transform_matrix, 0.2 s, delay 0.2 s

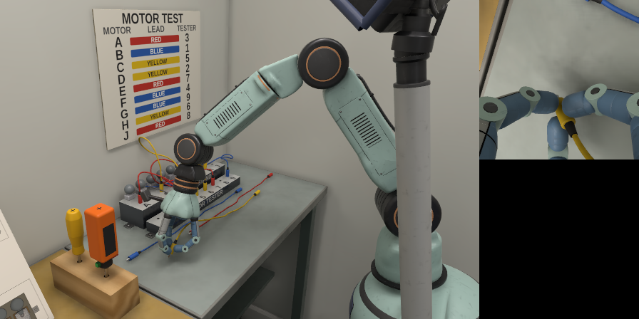R 428 277 38, 2 35 -94, -7 -94 -35, 7, tips 0 -9 141, 12 5 132, -12 6 133. Base. Camera -106 853 587, 48 -79 -37, -85 -53 3
matrix: 0.997 -0.074 0.024 0.428 -0.078 -0.935 0.346 0.277 -0.003 -0.347 -0.938 0.038; gripper: 0.007; thumb: 0.000 -0.009 0.141; index: 0.012 0.005 0.132; middle: -0.012 0.006 0.133
base: 0.000 0.000 0.000

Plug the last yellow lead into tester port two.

matrix: 0.999 -0.041 0.015 0.428 -0.043 -0.941 0.335 0.273 0.000 -0.336 -0.942 0.044; gripper: 0.000; thumb: 0.000 -0.006 0.139; index: 0.000 0.001 0.124; middle: 0.000 0.002 0.124
